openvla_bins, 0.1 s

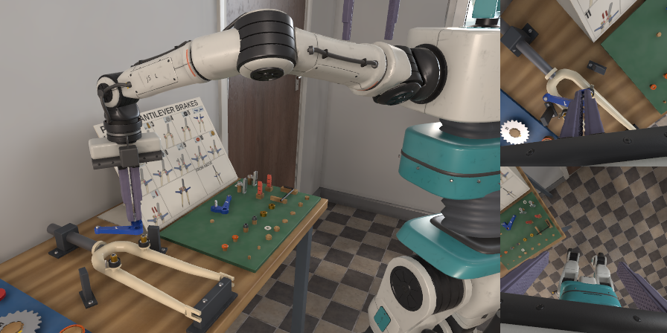R 325 -361 1033, -1 93 37, 94 -12 32, 128. L -243 98 786, -1 93 38, 91 -15 40, 4. Base. Camera 513, 1 -93 -37

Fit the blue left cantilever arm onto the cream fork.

128 128 128 128 128 128 255 117 132 119 129 102 118 1 128 128 128
